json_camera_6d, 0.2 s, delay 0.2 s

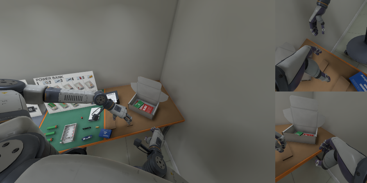R 73 263 565, -26 27 93, 68 -63 37, 40, tips 15 20 124, 21 74 125, 4 74 125, -12 75 122, -27 77 109. L -106 196 620, 0 69 72, -98 -15 15, 92, tips 15 7 124, 24 -100 125, 6 -100 126, -10 -40 66, -21 -39 60. Base. Camera 692, 0 -69 -72
{"right": {"position": [0.073, 0.263, 0.565], "rotation": [-0.687, -0.726, 0.017, 0.679, -0.633, 0.372], "gripper": 0.040, "thumb": [0.015, 0.020, 0.124], "index": [0.021, 0.074, 0.125], "middle": [0.004, 0.074, 0.125], "ring": [-0.012, 0.075, 0.122], "little": [-0.027, 0.077, 0.109]}, "left": {"position": [-0.106, 0.196, 0.620], "rotation": [-0.207, 0.709, -0.674, -0.978, -0.147, 0.146], "gripper": 0.092, "thumb": [0.015, 0.007, 0.124], "index": [0.024, -0.100, 0.125], "middle": [0.006, -0.100, 0.126], "ring": [-0.010, -0.040, 0.066], "little": [-0.021, -0.039, 0.060]}, "base": [0.000, 0.000, 0.000]}

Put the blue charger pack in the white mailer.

{"right": {"position": [0.073, 0.263, 0.565], "rotation": [-0.687, -0.727, 0.018, 0.679, -0.633, 0.372], "gripper": 0.039, "thumb": [0.015, 0.020, 0.124], "index": [0.021, 0.074, 0.125], "middle": [0.004, 0.074, 0.125], "ring": [-0.012, 0.075, 0.122], "little": [-0.027, 0.077, 0.109]}, "left": {"position": [-0.116, 0.208, 0.620], "rotation": [-0.275, 0.696, -0.663, -0.961, -0.197, 0.192], "gripper": 0.092, "thumb": [0.015, 0.006, 0.125], "index": [0.024, -0.100, 0.126], "middle": [0.006, -0.101, 0.125], "ring": [-0.010, -0.040, 0.066], "little": [-0.021, -0.039, 0.059]}, "base": [0.000, 0.000, 0.000]}
